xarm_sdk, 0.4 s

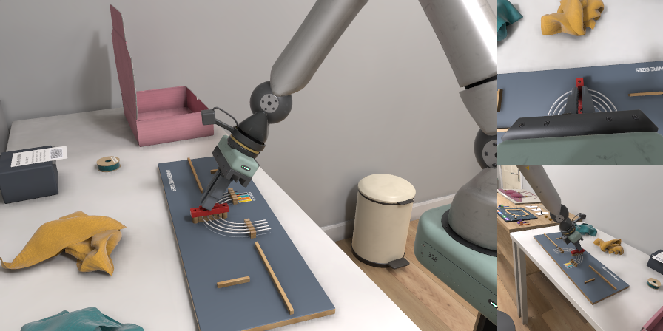R 472 -275 895, 56 -6 -83, -11 -99 0, 7. Camera 685 433 1329, -35 -83 -44, -92 39 -1
arm.set_servo_cartesian([472.5, -274.9, 894.7, 179.9, -34.3, -6.2])
arm.set_gripper_position(51)

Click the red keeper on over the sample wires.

arm.set_servo_cartesian([472.5, -274.9, 883.7, 180.0, -33.9, -6.3])
arm.set_gripper_position(0)
